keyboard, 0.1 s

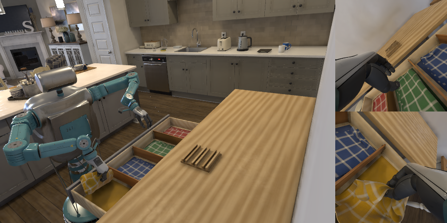R -428 754 864, -23 96 16, 78 28 -55, 2, tips 14 32 126, 22 47 124, 4 50 125. L -213 664 1211, 20 97 -14, -79 24 57, 29, tips 15 -25 124, 21 -68 125, 4 -69 125. Base. Camera 1616, -5 43 90, 99 11 0

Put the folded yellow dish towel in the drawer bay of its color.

R> d5 f6 s4 x2 L> x1
